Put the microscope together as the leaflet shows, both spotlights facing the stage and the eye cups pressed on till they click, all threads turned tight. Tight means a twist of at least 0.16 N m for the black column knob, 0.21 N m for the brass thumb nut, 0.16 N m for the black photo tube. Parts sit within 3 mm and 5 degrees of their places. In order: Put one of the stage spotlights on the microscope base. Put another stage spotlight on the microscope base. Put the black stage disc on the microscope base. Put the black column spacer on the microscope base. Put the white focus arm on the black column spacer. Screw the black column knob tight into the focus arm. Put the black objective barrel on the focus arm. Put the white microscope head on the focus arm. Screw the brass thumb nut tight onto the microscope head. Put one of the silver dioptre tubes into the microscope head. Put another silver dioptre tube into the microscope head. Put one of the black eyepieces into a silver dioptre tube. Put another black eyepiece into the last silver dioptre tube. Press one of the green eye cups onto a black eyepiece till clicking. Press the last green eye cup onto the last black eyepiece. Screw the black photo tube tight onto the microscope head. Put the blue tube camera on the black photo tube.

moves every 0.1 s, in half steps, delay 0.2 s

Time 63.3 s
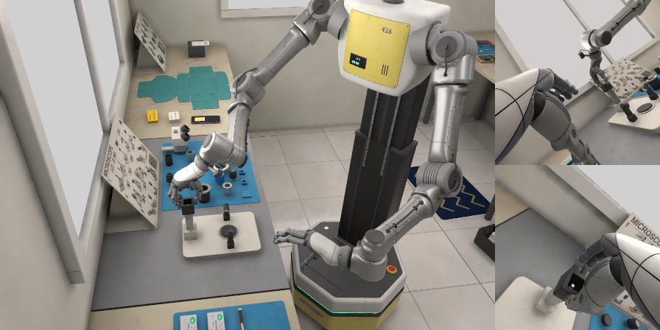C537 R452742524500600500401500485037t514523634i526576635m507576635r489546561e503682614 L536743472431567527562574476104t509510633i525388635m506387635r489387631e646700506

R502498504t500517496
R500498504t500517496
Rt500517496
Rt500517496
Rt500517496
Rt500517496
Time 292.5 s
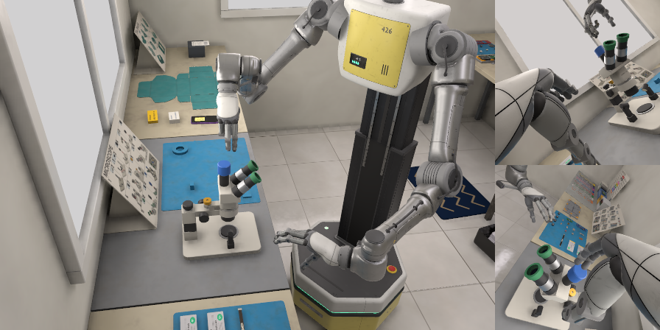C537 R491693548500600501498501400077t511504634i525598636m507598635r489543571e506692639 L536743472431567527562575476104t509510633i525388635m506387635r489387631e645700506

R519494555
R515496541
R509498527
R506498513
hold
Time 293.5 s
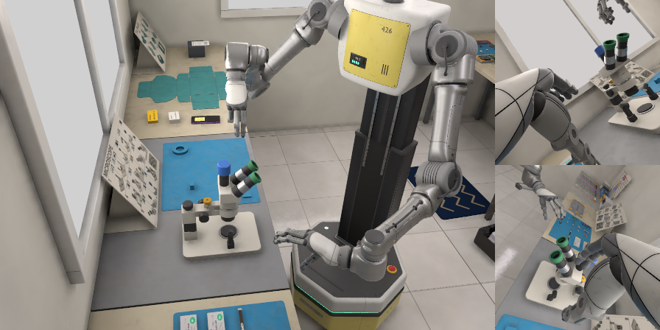C537 R496691564501600502498502400078t511504634i525598636m507598635r489543571e509695654 L536743472431567527562574476104t509510633i525388635m506387635r489387631e645700506

R501498502
hold
hold
hold
hold
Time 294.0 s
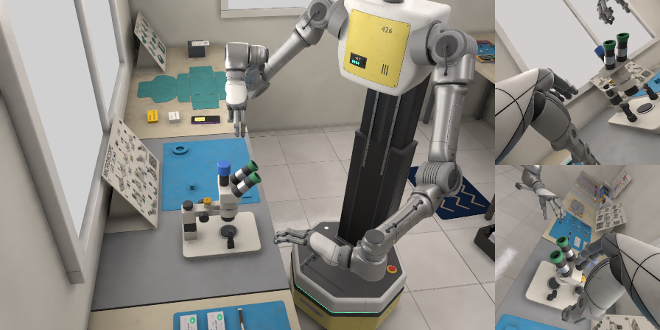C537 R496691564501600502498502400078t511504634i525598636m507598635r489543571e509695654 L536743472431567527562574476104t509510633i525388635m506387635r489387631e645700506

done
